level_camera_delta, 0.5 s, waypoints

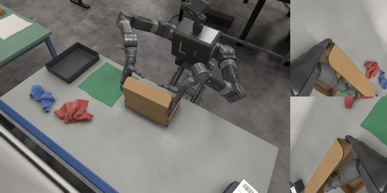R -25 788 672, 56 37 -74, -64 76 -11, 96, tips 20 -13 123, 26 144 97, 4 154 101, -18 148 93, -38 123 85. L 106 789 588, -90 37 24, -14 -76 64, 96, tips 20 13 123, 27 -143 96, 5 -156 99, -18 -149 93, -38 -122 86. Base. Camera 1883, 2 80 59, 100 -3 0

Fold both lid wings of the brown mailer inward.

R502500499499499499500t500500500i501500500m501499501r498492509l499503496 L498500502501501501500t500500500i500500500m496508508r500501501l501499497 B500500500
